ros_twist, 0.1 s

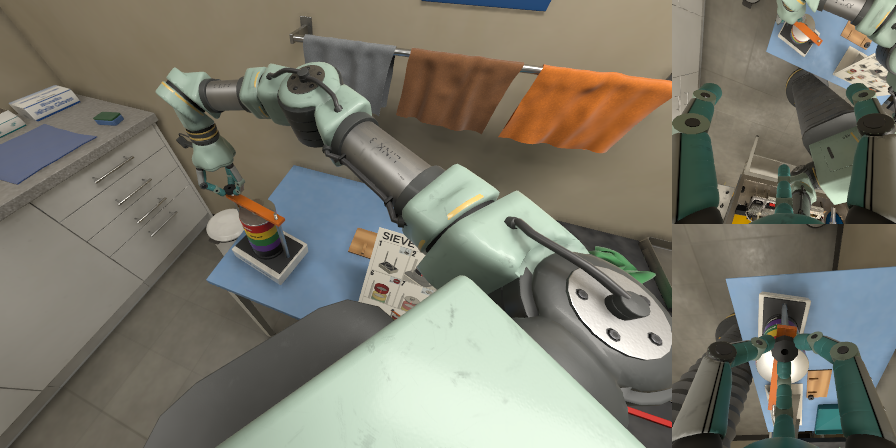R 641 -50 1076, 0 0 -100, 6 -100 0, 25, tips 0 -20 146, 19 11 146, -18 11 146. L 478 70 1532, 0 0 -100, 0 -100 0, 142, tips 0 82 147, 71 -41 147, -71 -41 147. Base. Head -32 52. Camera 92 -40 1531, 52 -33 -79, -53 -85 0

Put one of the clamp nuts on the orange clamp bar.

right_twist: {linear: {x: 0.000, y: 0.000, z: -0.014}, angular: {x: 0.00, y: 0.00, z: 0.00}}
right_gripper: {position: 0.011}
right_thumb: {thumb_x: 0.000, thumb_y: 0.000, thumb_z: 0.000}
right_index: {index_x: 0.000, index_y: 0.000, index_z: 0.000}
right_middle: {middle_x: 0.000, middle_y: 0.000, middle_z: 0.000}
left_twist: {linear: {x: 0.000, y: 0.000, z: 0.000}, angular: {x: 0.00, y: 0.00, z: 0.00}}
left_gripper: {position: 0.142}
left_thumb: {thumb_x: 0.000, thumb_y: 0.000, thumb_z: 0.000}
left_index: {index_x: 0.000, index_y: 0.000, index_z: 0.000}
left_middle: {middle_x: 0.000, middle_y: 0.000, middle_z: 0.000}
cmd_vel: {linear: {x: 0.000, y: 0.000}, angular: {z: 0.00}}
head: {pan: 0.00, tilt: 0.00}
